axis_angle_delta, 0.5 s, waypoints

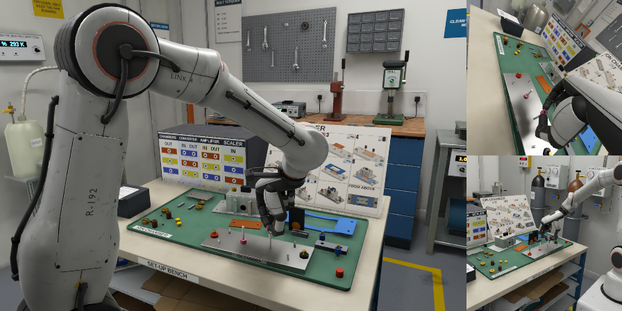R 565 -113 72, 0 0 -100, 78 62 0, 2, tips 25 49 154, 26 82 157, 9 64 89, -14 61 80, -31 59 72. Base. Camera -169 -343 491, 88 40 -27, 40 -91 -3

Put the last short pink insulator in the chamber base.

position: 0.1 0.0 -0.9; gripper: 0.0; thumb: 0.0 0.3 -0.2; index: 0.0 -0.4 -0.1; middle: 0.0 0.0 0.1; ring: 0.0 0.0 0.0; little: 0.1 0.0 0.0
